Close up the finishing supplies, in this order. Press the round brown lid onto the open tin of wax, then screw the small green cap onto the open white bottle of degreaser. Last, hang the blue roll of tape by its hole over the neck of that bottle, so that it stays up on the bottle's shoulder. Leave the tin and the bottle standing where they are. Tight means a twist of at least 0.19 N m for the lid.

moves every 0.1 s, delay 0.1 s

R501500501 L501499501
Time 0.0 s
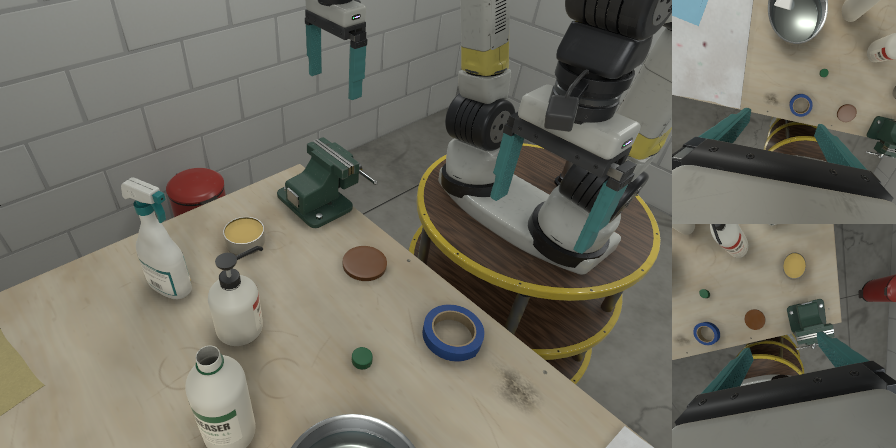C542 R501608467500600500438500579110e572552518 L564602366500600500438500579110e629554423

R502504499
R504512496
R507522491
R509532488
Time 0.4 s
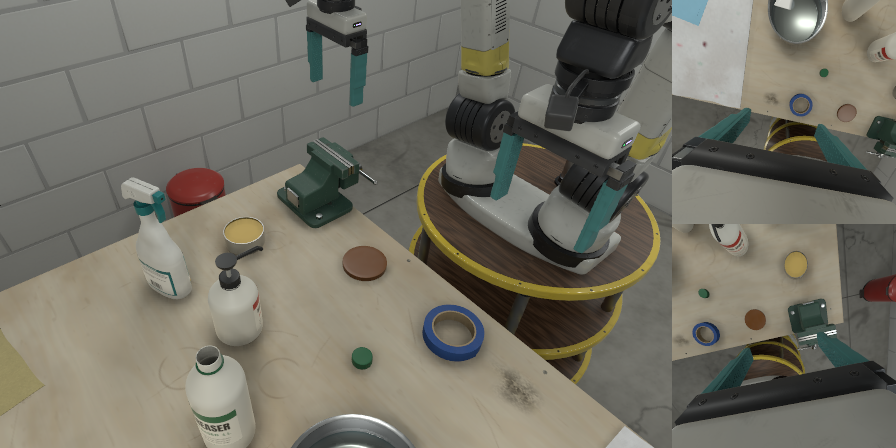C542 R502612466500600500438500579110e572552518 L564602366500600500438500579110e629555423

R510539485
R511543484
R512544483
R512544483
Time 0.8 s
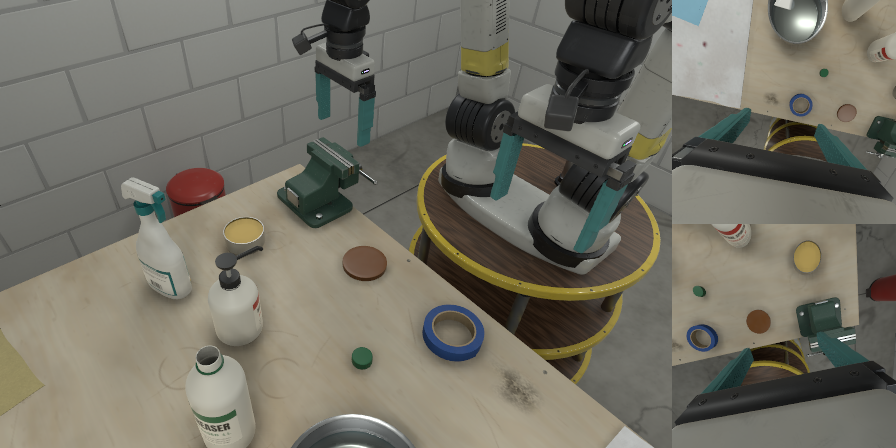C542 R506630459500600501438500579110e571552517 L564602366500600500438500579110e629555423

R511544484
R511543484
R511543483
R512544483
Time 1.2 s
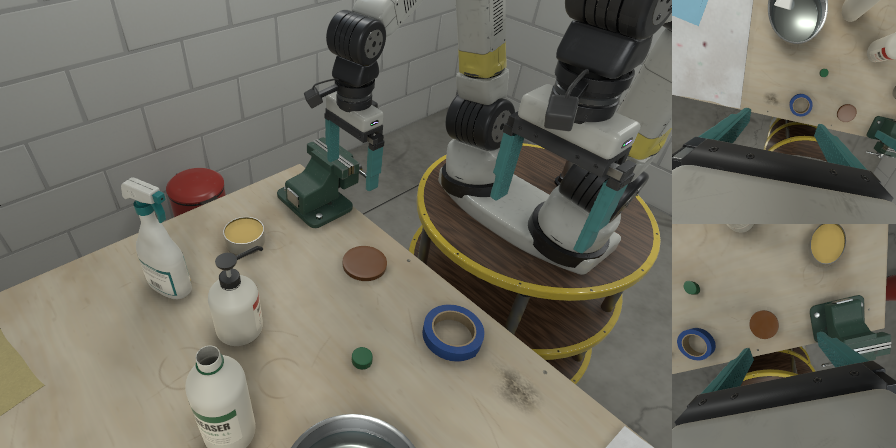C542 R510649451500600501438500579110e568553513 L564602366500600500438500579110e629555423

R512544484
R511543484
R510541484 L501500501
R510539485
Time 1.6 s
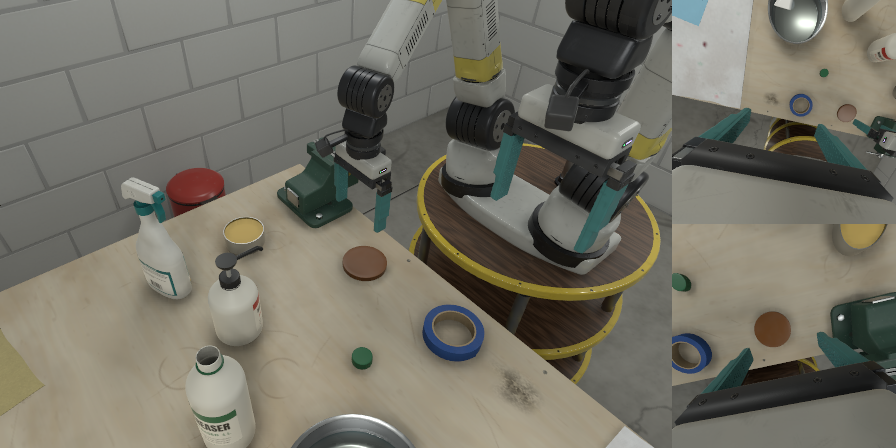C542 R515669443500600501438500579110e560555505 L564602366500600500438500579110e629554423

R509531488
R506521492
R504512496
hold
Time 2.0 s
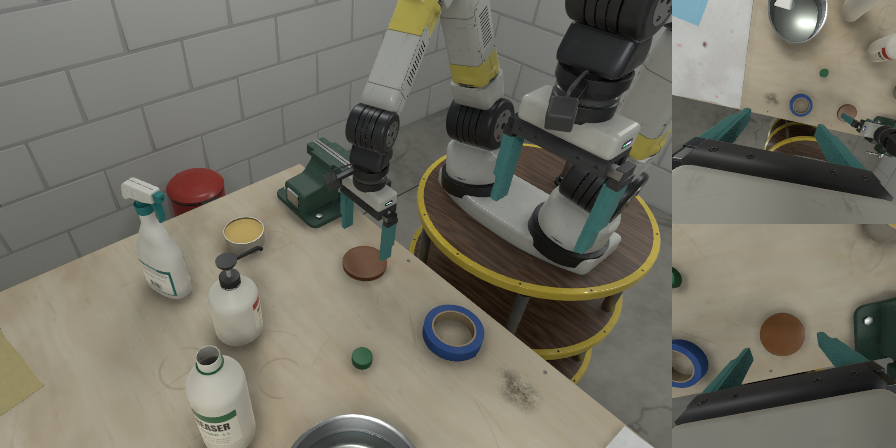C542 R518682438500600500438500579110e554557496 L564602366500600500438500579110e629554423

hold
hold
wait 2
R501499502
hold
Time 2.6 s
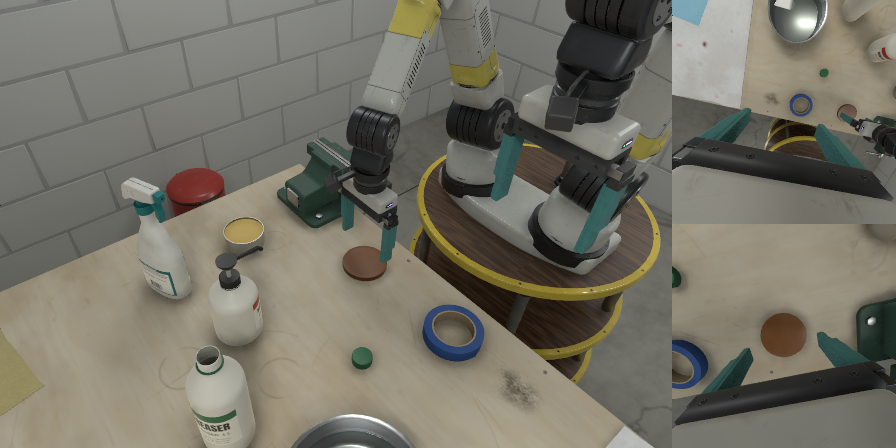C542 R518682438500600500438500579110e554558496 L564602366500600500438500579110e629554423

R501499501
hold
hold
R500506500
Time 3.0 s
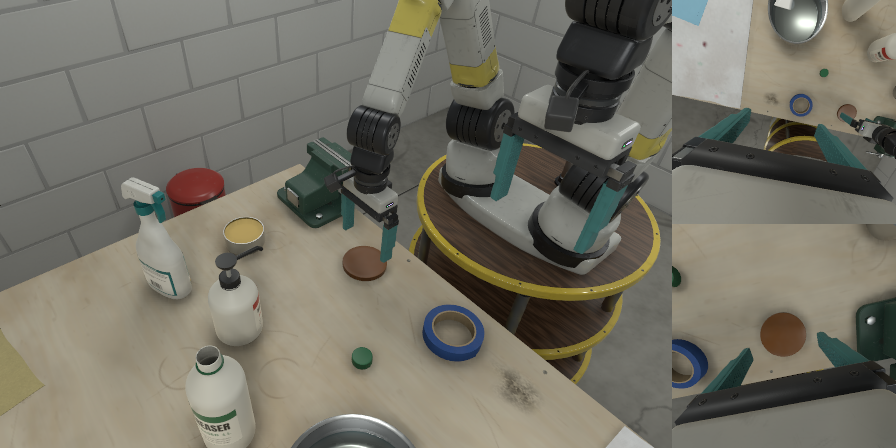C542 R518682438500600500438500579110e554558496 L564602366500600500438500579110e629554423

R500514500
R501519500
R501521500
R501520501
